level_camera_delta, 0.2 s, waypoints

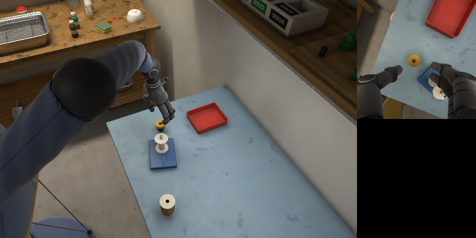R -77 894 836, 8 99 7, 73 -1 -68, 68, tips 0 -46 176, 15 44 178, -15 45 178. Base. Camera 1017, 1 74 67, 100 -1 0

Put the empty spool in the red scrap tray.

R500475461509505490502t500499500i500501500m500501500 B500500500
